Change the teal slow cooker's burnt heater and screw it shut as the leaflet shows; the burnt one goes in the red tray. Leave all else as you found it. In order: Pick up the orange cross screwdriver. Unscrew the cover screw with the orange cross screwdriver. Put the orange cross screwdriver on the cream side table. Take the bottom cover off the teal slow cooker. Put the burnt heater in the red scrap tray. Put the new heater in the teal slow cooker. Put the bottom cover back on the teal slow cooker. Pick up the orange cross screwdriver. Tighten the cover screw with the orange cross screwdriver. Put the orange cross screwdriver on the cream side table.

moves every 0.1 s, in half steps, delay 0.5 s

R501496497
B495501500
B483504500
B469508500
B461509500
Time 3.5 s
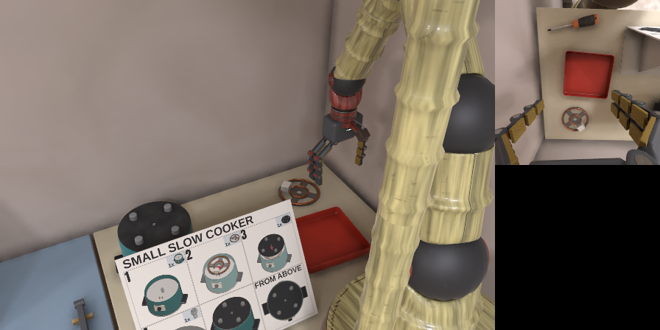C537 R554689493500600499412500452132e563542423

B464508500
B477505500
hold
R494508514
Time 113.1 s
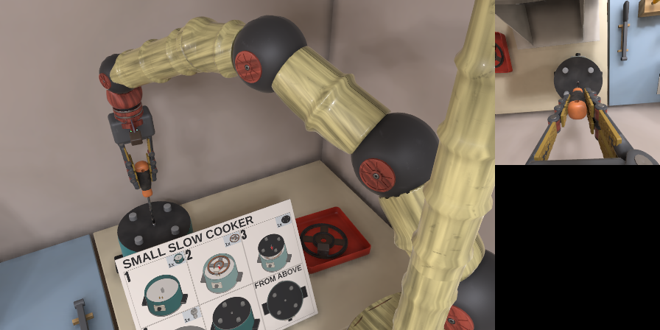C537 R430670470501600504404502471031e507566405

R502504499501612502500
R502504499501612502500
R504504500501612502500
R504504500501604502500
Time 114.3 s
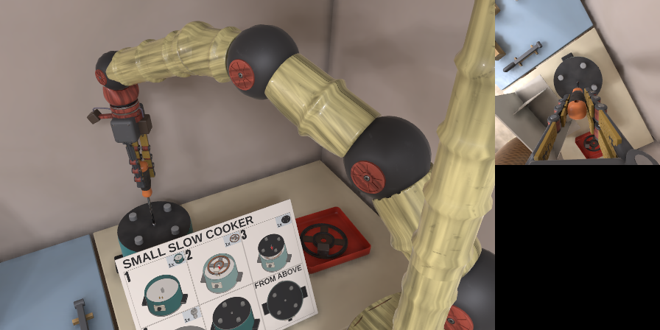C537 R429670471504600498509501600031e505570408

R504492496500386500500
R504494496500382500500
R505496497500382500500
R506496499500384500500
R506496499500384500500
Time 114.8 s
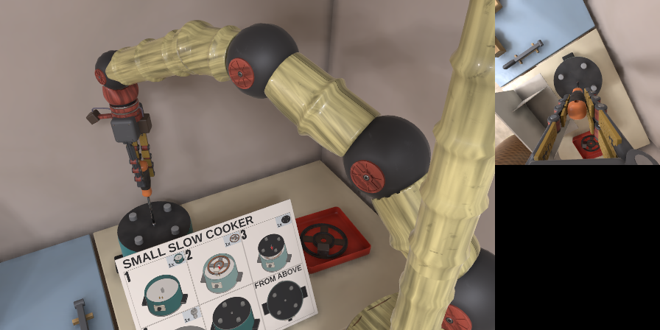C537 R429670471504600499498501600031e505569408

R505496497500382500500
R505496497500382500500
R506494499502382499500
R506494499502382499500
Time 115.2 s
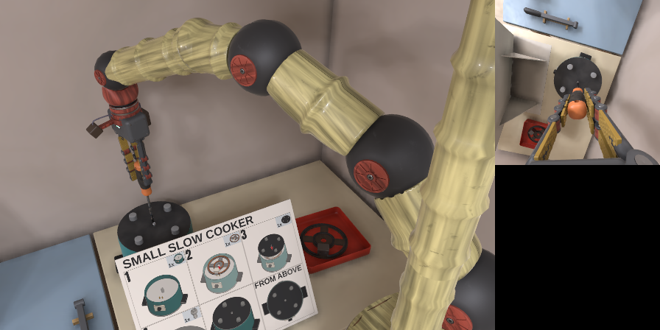C537 R429669471503600502426501567031e506567406

R504496500500382500500
R504496500500382500500
R504496503500382500500
R505496502500382500500
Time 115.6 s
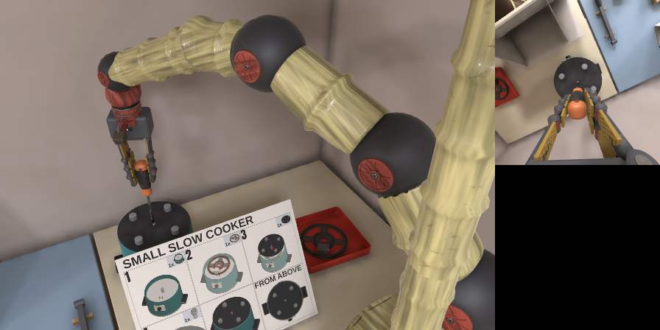C537 R429669470501600503400501490031e508566405

R503494501500382500500
R503494501501382502500
R503496501501382502500
R503498501500382500500
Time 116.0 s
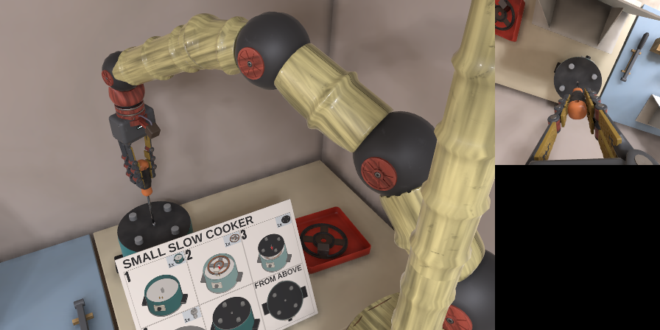C537 R430669471498600503440501420031e509565405

R503496501500382500500
R503496501500382500500
R503494501501382502500
R502496499503380501500
